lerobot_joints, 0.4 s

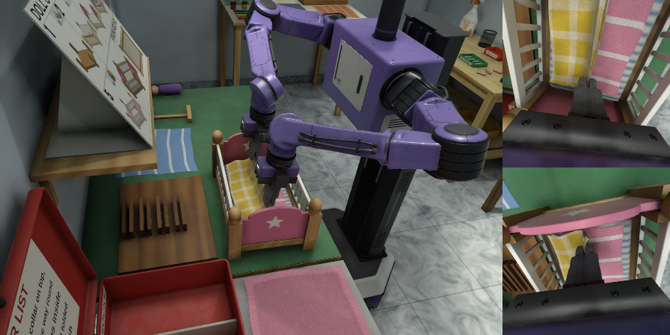R joints 107 0 73 87 -53 -88 23, 447 97 116, 11 0 -99, -99 6 -11, 3. L joints 125 68 50 119 68 87 -71, 459 288 116, 11 0 -99, -99 6 -11, 3. Torso joints 674. Base. Camera 720 944 793, -23 -74 -63, -96 26 5
{"right_j1.pos": 106.8, "right_j2.pos": 0.4, "right_j3.pos": 72.6, "right_j4.pos": 87.2, "right_j5.pos": -52.5, "right_j6.pos": -87.7, "right_j7.pos": 22.6, "right_grip.pos": 3, "left_j1.pos": 125.4, "left_j2.pos": 67.5, "left_j3.pos": 49.6, "left_j4.pos": 119.4, "left_j5.pos": 67.9, "left_j6.pos": 86.9, "left_j7.pos": -71.1, "left_grip.pos": 3, "t1.pos": 674.3, "forward.pos": 0.0, "left.pos": 0.0, "turn_left.pos": 0.0}

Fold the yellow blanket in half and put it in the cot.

{"right_j1.pos": 106.9, "right_j2.pos": 0.3, "right_j3.pos": 71.7, "right_j4.pos": 89.6, "right_j5.pos": -54.7, "right_j6.pos": -85.7, "right_j7.pos": 24.5, "right_grip.pos": 0, "left_j1.pos": 125.4, "left_j2.pos": 69.4, "left_j3.pos": 48.7, "left_j4.pos": 122.0, "left_j5.pos": 65.5, "left_j6.pos": 86.0, "left_j7.pos": -69.3, "left_grip.pos": 3, "t1.pos": 674.3, "forward.pos": 0.0, "left.pos": 0.0, "turn_left.pos": 0.0}
